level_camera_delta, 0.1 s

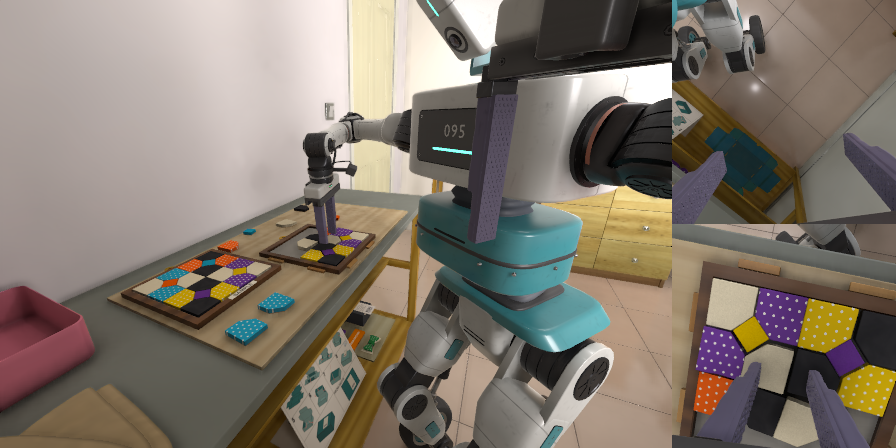R -35 329 812, 5 99 12, -40 13 -91, 50. L 154 99 184, 0 100 0, 39 0 -92, 128. Base. Camera 1180, -1 34 94, 100 4 0

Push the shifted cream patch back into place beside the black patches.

R495493489495500501500 L500500500 B500500500
